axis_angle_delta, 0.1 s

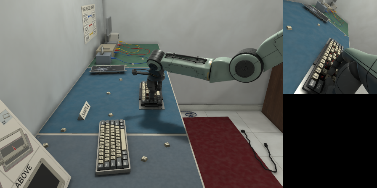R 479 -595 26, -1 0 -100, -33 -94 0, 2, tips 23 39 129, 24 68 131, 8 53 79, -14 51 70. Base. Camera 814 379 505, -25 -88 -41, -96 27 0

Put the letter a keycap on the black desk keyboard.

position: 0.1 0.2 -0.3; rotation: 0.90 0.41 0.15 0.2; gripper: 0.0; thumb: 0.1 0.4 -0.2; index: 0.0 -0.3 -0.1; middle: 0.0 0.0 0.0
base: 0.0 0.0 0.0
